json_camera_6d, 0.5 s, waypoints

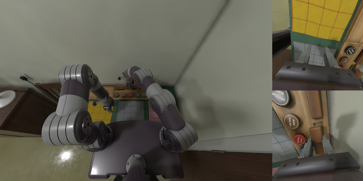R -58 -38 935, 5 44 89, 1 -90 44, 33. L -211 151 778, 1 54 84, 0 -84 54, 45. Base. Head 0 58. Camera 853, 0 -53 -85
{"right": {"position": [-0.058, -0.038, 0.935], "rotation": [-0.999, 0.019, 0.049, 0.005, -0.896, 0.444], "gripper": 0.033}, "left": {"position": [-0.211, 0.151, 0.778], "rotation": [-1.000, 0.008, 0.004, -0.005, -0.843, 0.538], "gripper": 0.045}, "base": [0.000, 0.000, 0.000], "head": [0.002, 1.010]}

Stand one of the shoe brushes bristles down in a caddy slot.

{"right": {"position": [-0.058, -0.036, 0.962], "rotation": [-0.999, 0.019, 0.049, 0.004, -0.899, 0.439], "gripper": 0.029}, "left": {"position": [-0.211, 0.151, 0.778], "rotation": [-1.000, 0.008, 0.004, -0.005, -0.843, 0.538], "gripper": 0.045}, "base": [0.000, 0.000, 0.000], "head": [0.002, 1.010]}
